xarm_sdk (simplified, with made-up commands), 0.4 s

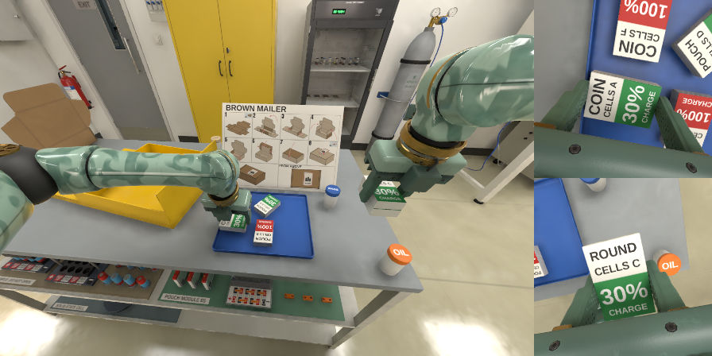R 457 -187 1056, 20 0 -98, 1 -100 1, 50. L 500 138 890, 21 0 -98, -3 -100 0, 74. Base. Head 6 39. Camera 185 9 1305, 77 8 -63, 11 -99 0
right.set_servo_cartesian([457.4, -187.4, 1056.2, 179.7, -11.7, 0.5])
right.set_gripper_position(385)
left.set_servo_cartesian([499.8, 138.0, 890.1, -179.8, -12.2, -1.7])
left.set_gripper_position(575)
base.move(0.0, 0.0, 0.0)
head.move(6.0, 39.0)

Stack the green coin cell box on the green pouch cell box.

right.set_servo_cartesian([457.0, -187.6, 1056.8, 179.7, -11.7, 0.5])
right.set_gripper_position(363)
left.set_servo_cartesian([514.2, 122.3, 924.1, -179.9, -11.8, 7.8])
left.set_gripper_position(556)
head.move(5.9, 39.0)
